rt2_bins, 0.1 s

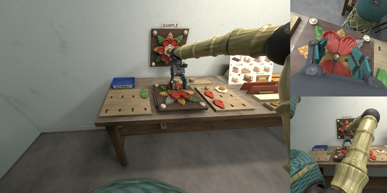R 727 -25 63, -60 -24 -77, -36 93 -1, 74. Camera 133 25 405, 76 24 -60, 30 -96 0

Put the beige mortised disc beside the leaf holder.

0 130 128 122 128 128 128 87
